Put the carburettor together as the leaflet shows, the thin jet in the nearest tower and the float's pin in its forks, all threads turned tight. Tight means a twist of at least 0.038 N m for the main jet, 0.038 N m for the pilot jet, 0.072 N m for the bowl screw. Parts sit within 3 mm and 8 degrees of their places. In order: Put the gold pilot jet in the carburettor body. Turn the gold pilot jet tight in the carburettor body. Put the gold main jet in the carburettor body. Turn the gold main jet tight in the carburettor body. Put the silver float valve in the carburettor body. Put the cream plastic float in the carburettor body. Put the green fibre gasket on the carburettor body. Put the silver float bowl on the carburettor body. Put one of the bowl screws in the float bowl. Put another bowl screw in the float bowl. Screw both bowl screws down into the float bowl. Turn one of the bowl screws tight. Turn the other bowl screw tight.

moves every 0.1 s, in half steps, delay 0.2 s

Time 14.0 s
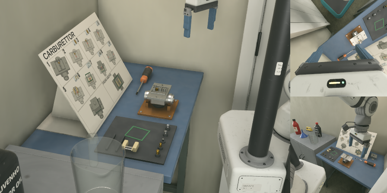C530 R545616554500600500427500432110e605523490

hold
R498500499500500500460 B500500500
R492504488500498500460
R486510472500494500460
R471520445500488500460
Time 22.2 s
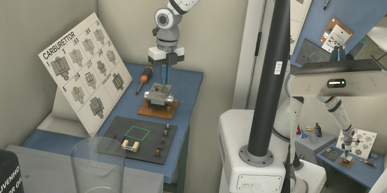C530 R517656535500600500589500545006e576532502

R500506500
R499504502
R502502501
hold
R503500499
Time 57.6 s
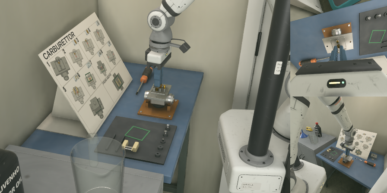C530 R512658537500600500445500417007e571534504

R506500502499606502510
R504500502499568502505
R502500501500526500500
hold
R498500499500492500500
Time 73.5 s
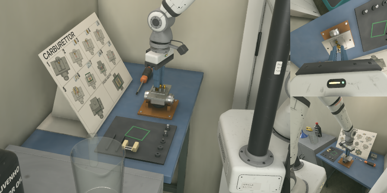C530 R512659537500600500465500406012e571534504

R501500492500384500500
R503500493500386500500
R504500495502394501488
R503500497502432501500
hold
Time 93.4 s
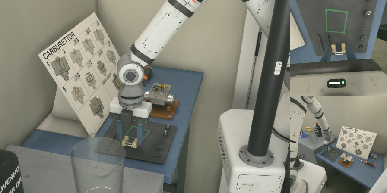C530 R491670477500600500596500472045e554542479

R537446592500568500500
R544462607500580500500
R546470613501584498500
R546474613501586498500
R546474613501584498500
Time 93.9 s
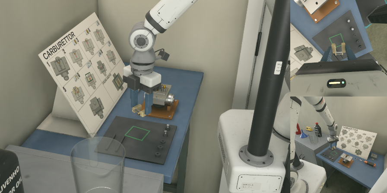C530 R500656501500600500563500422045e568533489

R546474613503584499500
R545476610503582499500
R540486597500574500500
R532500579500560500500
R520520550501538498500
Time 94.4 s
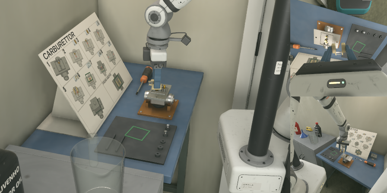C530 R512650529500600499493499400045e577531499

R509536525503518499500
R502542510
R501534503500502500500
R500520500
hold
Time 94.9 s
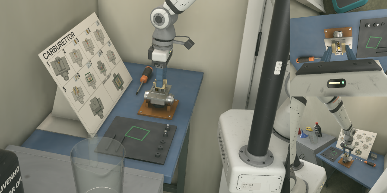C530 R515658536501600500475500403045e573533504

hold
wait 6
R500502500
R498504499
R498506499
R498504499
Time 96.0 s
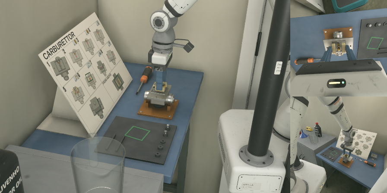C530 R514659536501600500475500403045e572534504

R500504500
R502502501
hold
R500500500
R500502500
R500506500
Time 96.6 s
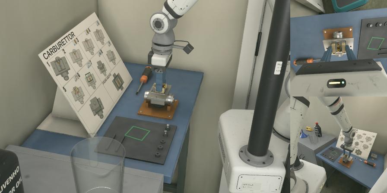C530 R514660536501600500475500403045e572534504

R500508500
hold
hold
hold
R500502500500502500511
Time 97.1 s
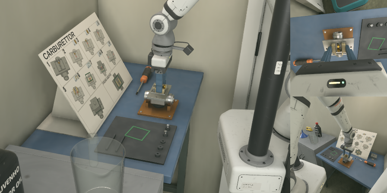C530 R514661536501600500475500403045e571535505

hold
R500502500500500500500
hold
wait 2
R500486500
R497474497
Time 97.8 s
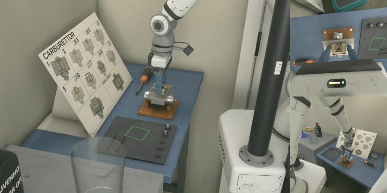C530 R514661536501600500474500403056e571535505

R490462478500502500500
R482464455500506500517
R469486430500510500500
R460512409500512500500
R454532403500512500500
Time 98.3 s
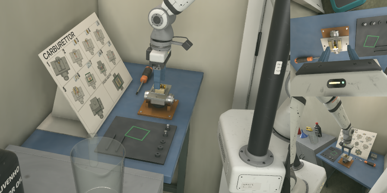C530 R512654530500600500472500404056e573532499

R454540403500512500500
R455542405499514502500
R458544409497512501500
R466548425497510501500
R475548446500508500500
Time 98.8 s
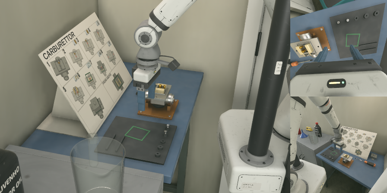C530 R500663505500600501461501408073e562537491

R486542472
R496532490
R500518500497500501500
hold
hold
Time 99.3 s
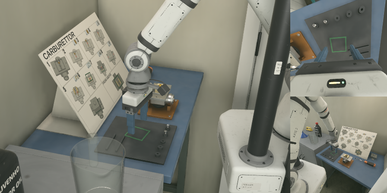C530 R496673495501600500456501410073e554542488

hold
hold
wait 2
R500510500
R500522500
R500526500500498500500
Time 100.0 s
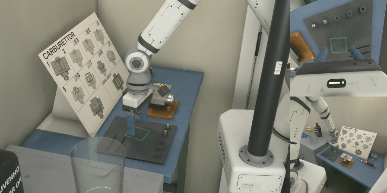C530 R496674495500600500456500410073e553542488

R502522501
R502514501
hold
hold
R500498500500500500484
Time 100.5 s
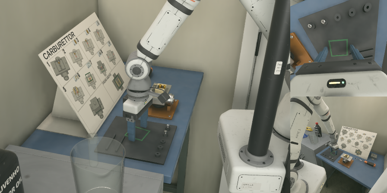C530 R496679495501600500457500410073e550545489

hold
R500500500
hold
hold
hold
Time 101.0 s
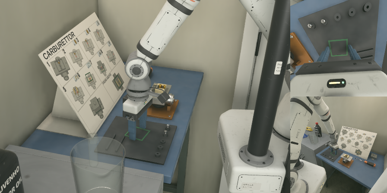C530 R496679495501600500457500410060e550545489

R500486500500500500496
R501468503500502500500
R504442510500512500500
R505448513500512500500
R503474508500506500500
hold
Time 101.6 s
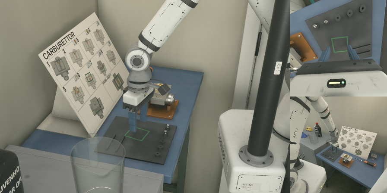C530 R496670497500600500452500412056e557540489

hold
R500508496500496500517
R498516490502494501500
R494522489502492501500
R496520490500492500500
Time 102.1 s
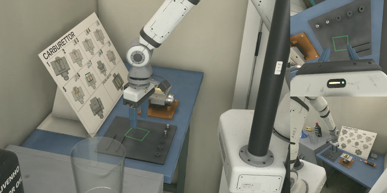C530 R496671496500600500454500411058e556541488

R498512495
hold
hold
hold
hold
hold
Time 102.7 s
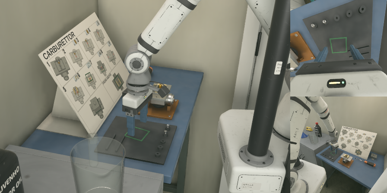C530 R495674494500600500457500410073e554542488

hold
R500512500
R498522499
R498526499
R500522500
R502514501
hold
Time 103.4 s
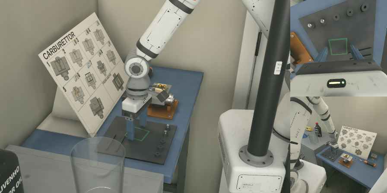C530 R495679494500600500457500410073e551545488

R500500500
hold
hold
hold
hold
R500502500
hold
R500500500
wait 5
R500500500500498500483
hold
hold
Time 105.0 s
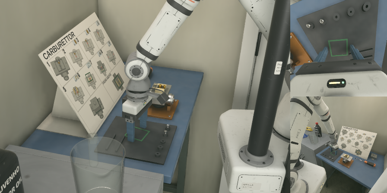C530 R495679494500600500457500410073e550545488

hold
hold
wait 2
R500500500499500502495
hold
hold
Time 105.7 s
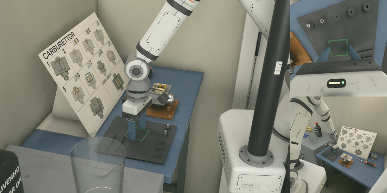C530 R495679494500600500458500409060e550545488

R500486500
R502468501500502500500
R506442511500510500500
R511422526500524500500
R524422556500552500500
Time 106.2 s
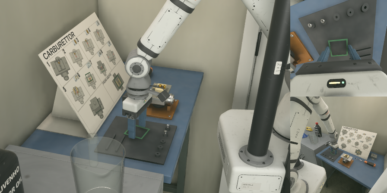C530 R496675495500600500456500410060e555541488

R536436580501576498500
R542452596501592498500
R544460601500596500500
R547464604500598500500
R544468601501596498500
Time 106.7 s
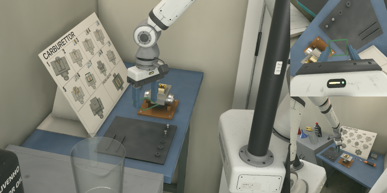C530 R503658513500600500413500451060e570533495

R536482585501580498500
R527502564503560499500
R519524538502538501500
R507538518500518500500
R501540507500506500500
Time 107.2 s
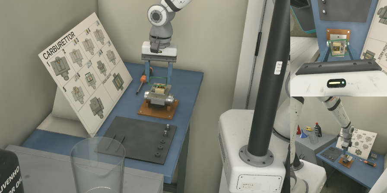C530 R513654536500600500403500523060e574533502

R499532502
R501518498
hold
R500500500
hold
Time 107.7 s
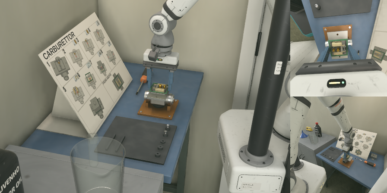C530 R513661536500600500403500525060e570535505

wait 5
R500502500
R500504500500502500500
R500506500
R503506499
hold
R499502502
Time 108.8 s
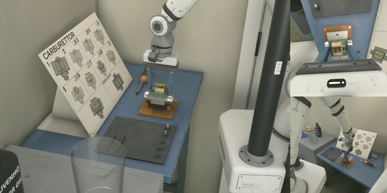C530 R513662536500600500403500526060e570535505

hold
R497500501
hold
R499500497
R502500496
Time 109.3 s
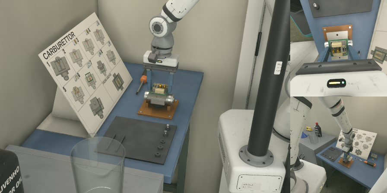C530 R513663537500600500403500526060e570536505

R503500499
hold
hold
R499502502
hold
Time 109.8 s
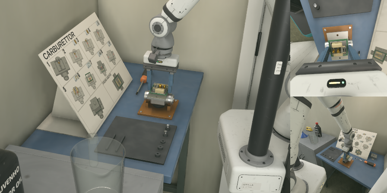C530 R514663536500600500403500526060e570535505

R500502500
hold
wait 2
R500500500500500500512
hold
hold
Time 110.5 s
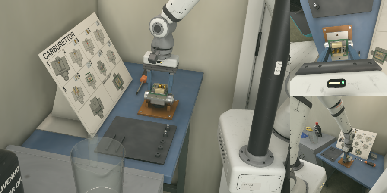C530 R514663536500600500403500526060e569536505

hold
hold
hold
R500486500
R498468504501498498500
R495450522505482498500
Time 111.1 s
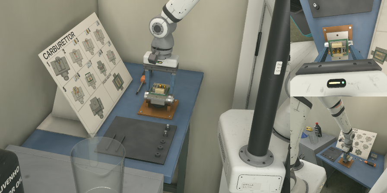C530 R514663536500600500403500526072e570535505

R491444548512462498460
R481462585522434500460
R474486613530412502460
R468500623530402506467
R465502620528404510500
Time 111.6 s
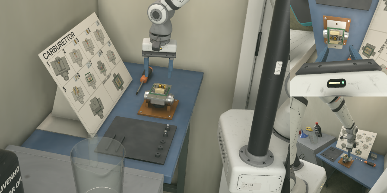C530 R510652553497599514402499481053e573534507

R467502605524416515500
R467506588520430515500
R467508579515440515500
R461512577513444514500
R456516575511446515500
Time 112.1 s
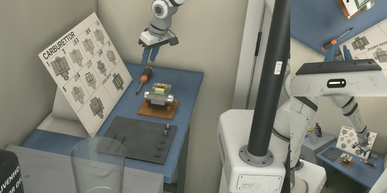C530 R502653577474594522435500424029e572539518

R452522573509448515500
R445528574506448516500
R440532575505452515500
R445532559503462512500
R455528540502476510500
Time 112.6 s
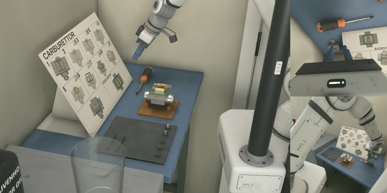C530 R489659597453588510478500402029e565554536

R466522525500486506500
R474518515500492504500
R485512509
hold
R501500498500500500500
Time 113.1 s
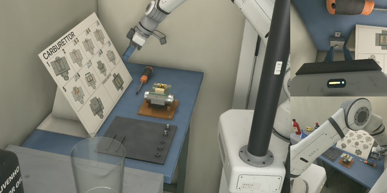C530 R479666605447585502495500400029e561565544

hold
hold
hold
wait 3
R487504505499496502500
R472510510501492503500
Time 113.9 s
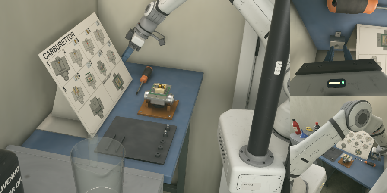C530 R479666605447584503495500400029e561565544

R463518510501490503500
R462520508499492502500
R472520505500494500500
R481518503
R491510501
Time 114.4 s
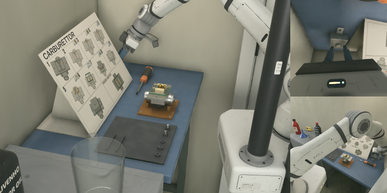C530 R470671608446584499503500400029e556574547

hold
hold
R500500500500500500478
hold
hold
hold
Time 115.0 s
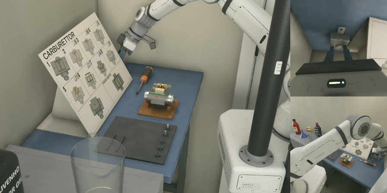C530 R469672608446584499503500400023e555575548

hold
hold
R505486498
R514472493500502500500
R539454486500508500500
R565446480500512500500
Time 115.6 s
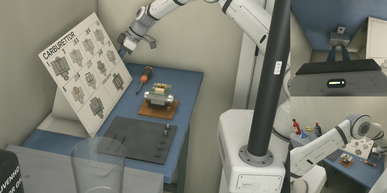C530 R471669607446584499502500400019e556573547

R582442476500516500500
R589444470500518500500
R585446458500528500500
R576448443498538499500
R561454428498550499500
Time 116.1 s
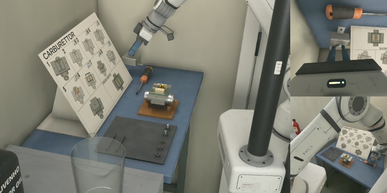C530 R491655600445583509485500401019e570550536

R545466419499556497500
R529478432501546498500
R515486454500530500500
R509492469500522500500
R508492471500522500500
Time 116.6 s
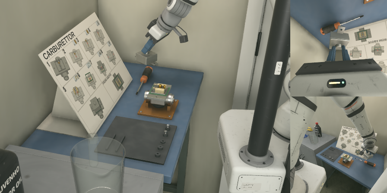C530 R502647583454584529448501415019e578535517

R509490469500522500500
R509490469499522502500
R509492469499522502500
R510492465500522500500
R510492465498522499500
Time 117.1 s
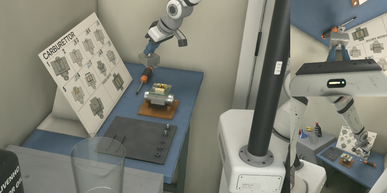C530 R504645574461584538431500428019e580532509

R509492467498522499500
R509494467500522500500
R510494465500524500500
R514492452500532500500
R520492426500548500500
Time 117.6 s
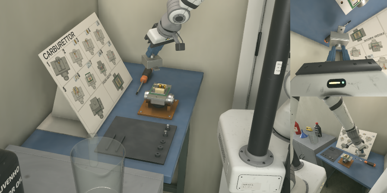C530 R507643565470584545417500444019e582530502

R525492404500560500500
R526494396500562500500
R522506407500554500500
R515520433499540502500
R510530461497526501500
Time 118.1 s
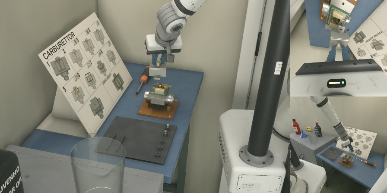C530 R512642543493583555401501486019e581528491

R505534483498512499500
R502528494
hold
hold
hold
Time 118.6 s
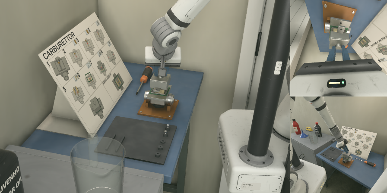C530 R514648538499584555400501497019e576530491

R500500500
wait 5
R500502500
R498506499
R496508498
R496510498
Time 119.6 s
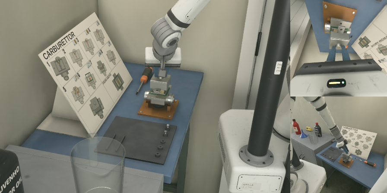C530 R514649538499584555400500498019e575530491

R500510500
R500510500
R500510500
R501510498
R503506499
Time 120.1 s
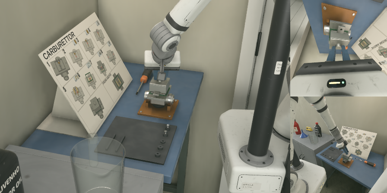C530 R513652538499584555400500497019e573531491

R502502501
R499500502
hold
hold
R500502500
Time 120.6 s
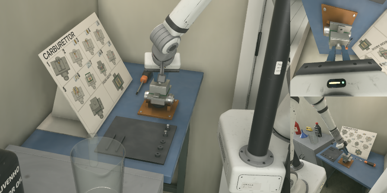C530 R513653538499584555400500497019e572532491

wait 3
R502502501
R500504500
hold
R500500500
hold
hold
